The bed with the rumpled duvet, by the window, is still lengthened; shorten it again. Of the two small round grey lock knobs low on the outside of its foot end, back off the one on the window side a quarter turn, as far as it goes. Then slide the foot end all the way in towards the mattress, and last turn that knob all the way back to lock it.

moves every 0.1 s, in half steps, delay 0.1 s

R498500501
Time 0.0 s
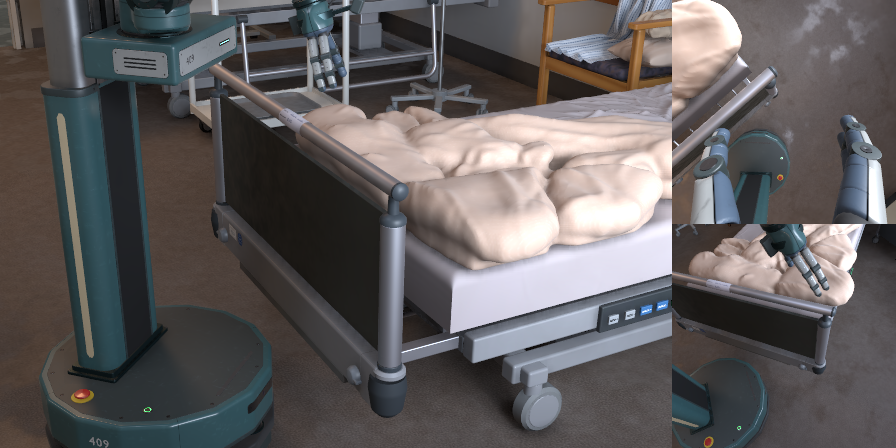C524 R497605637531594485478492403106t500437622i510562623m490562623e437516662

R496506502501496497500
R491516505502490495500
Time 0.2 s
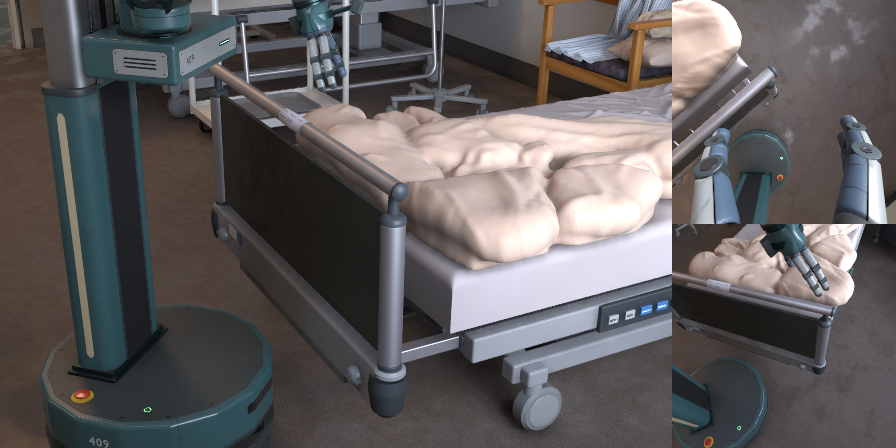C524 R497606637531594486479492403106t500437622i510562623m490562623e437516662

R485530506504482491500
R480542506504476487500
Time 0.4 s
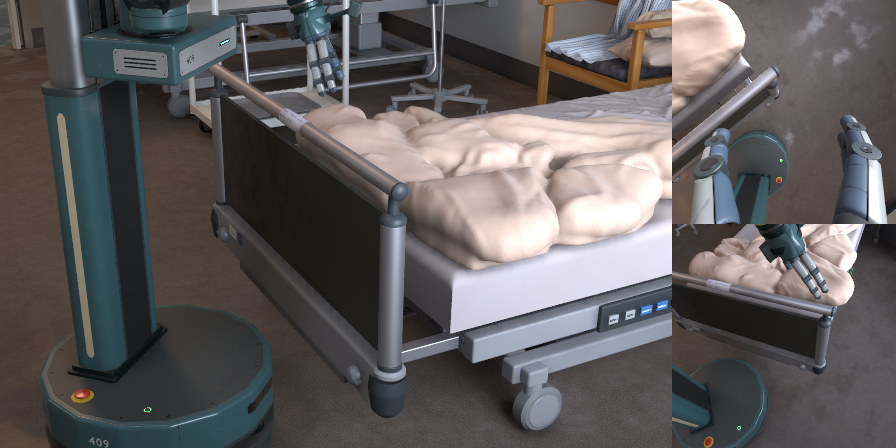C524 R496609638535593489485494401106t500437622i510562623m490562623e437517660

R475550504505472484500
R471552506505470484500
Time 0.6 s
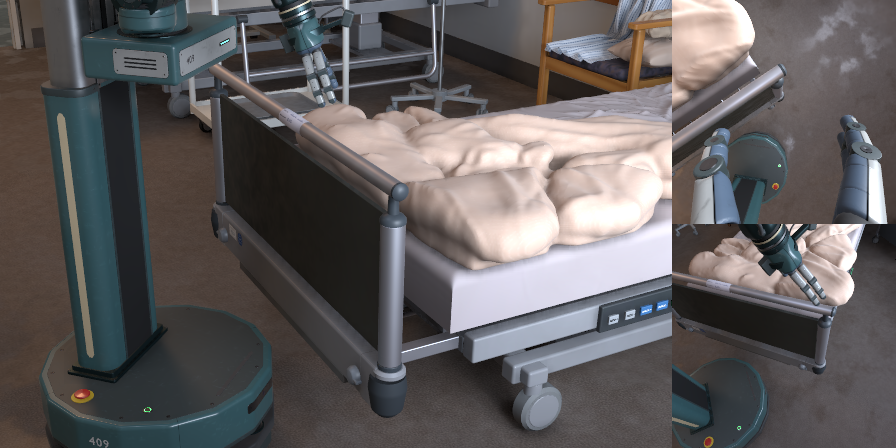C524 R494614638541591494494496400106t500437622i510562623m490562623e434520656

R472554508505468484500
R476556510507468483500e468564487
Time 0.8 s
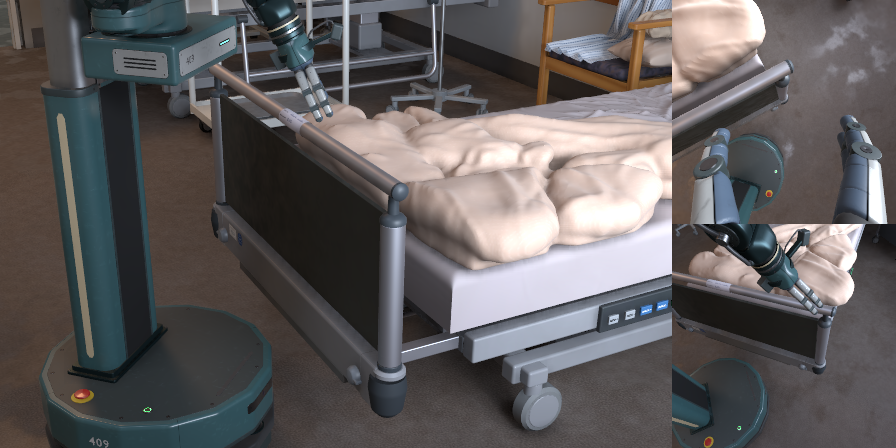C524 R491620639546589501505498400106t500437622i510562623m490562623e430527655

R479556511507466483500e480560483
R480556508506466481500e492550472
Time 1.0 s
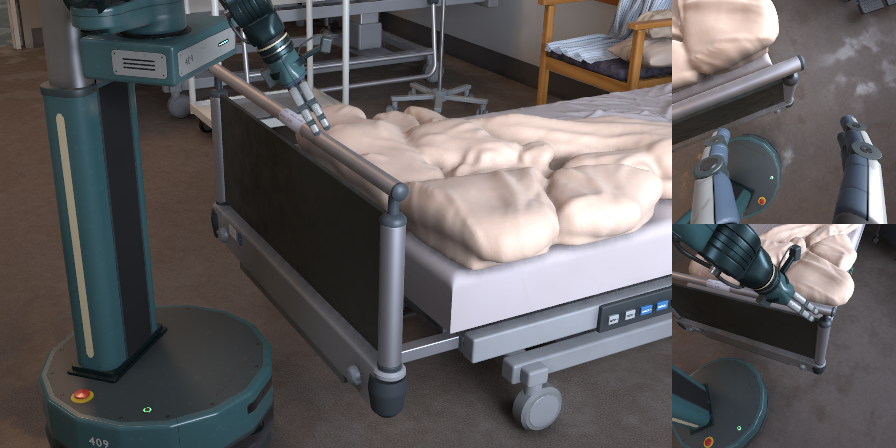C524 R488626640550586509517500401106t500437622i510562623m490562623e428533653

R479556507506468481500e500548466
R480554506507470483500e505548461
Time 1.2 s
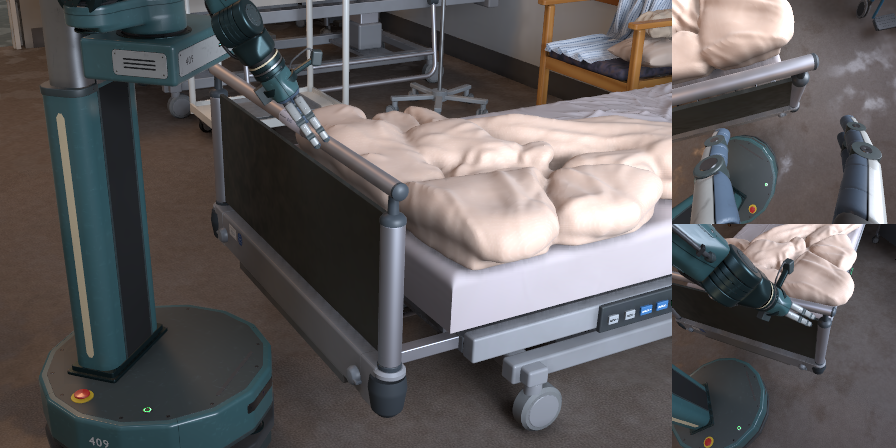C524 R486632641555582517529501404106t500437622i510562623m490562623e428538649

R482544505504474487500e505540466
R487534505503480489500e504532473
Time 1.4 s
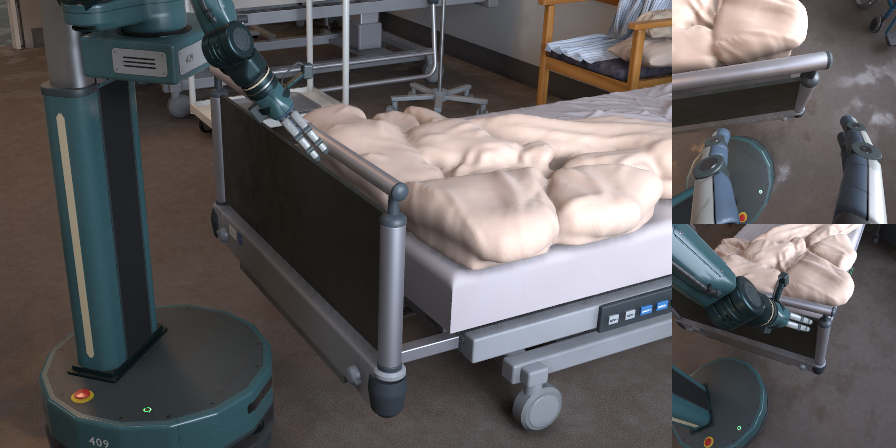C524 R484637642557579524538501407106t500437622i510562623m490562623e428543646

R493522504501488493500e506522481
R496508502500494496500e503512489
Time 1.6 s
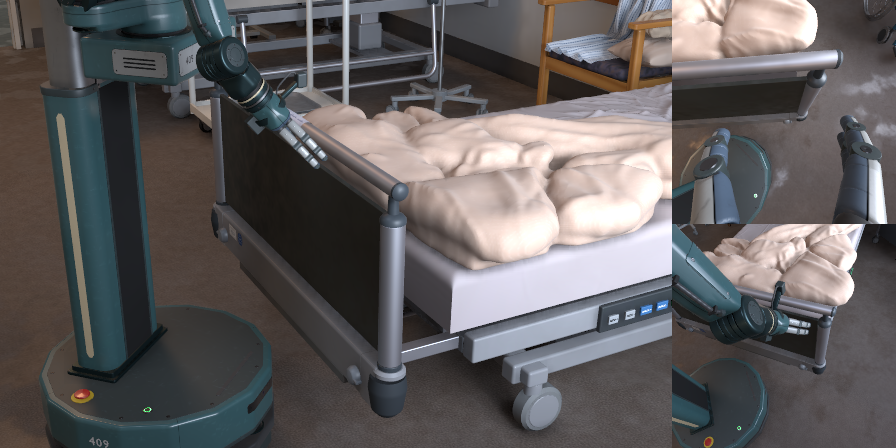C524 R483640642558577527542500409106t500437622i510562623m490562623e429546643

hold
hold
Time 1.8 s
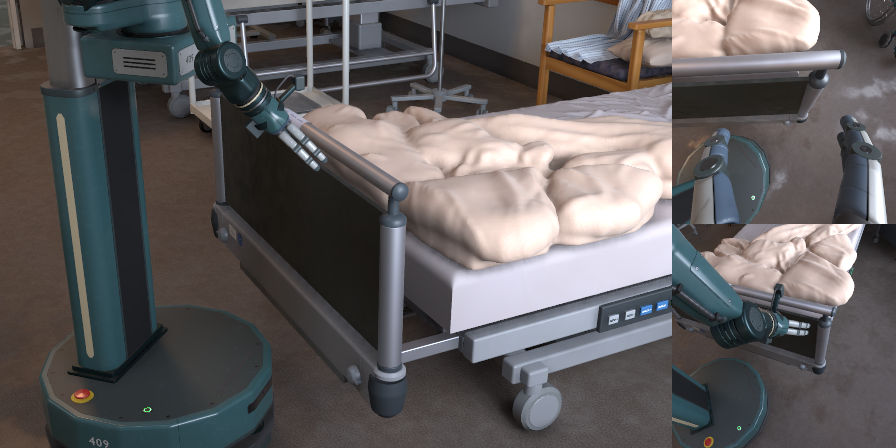C524 R483640642558576528543500410106t500437622i510562623m490562623e429546643

R501500502
R501502502
R501506502e500506500
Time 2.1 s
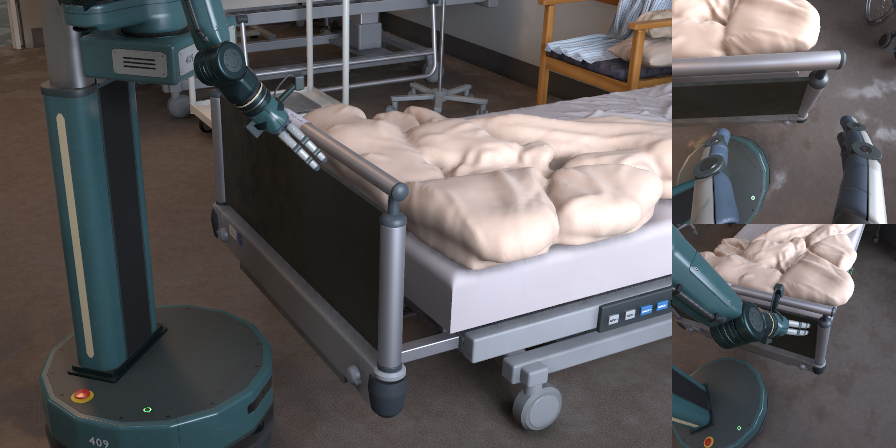C524 R483640642558576528543500410106t500437622i510562623m490562623e429546643

R500512500e500512500
R500518500e498520501
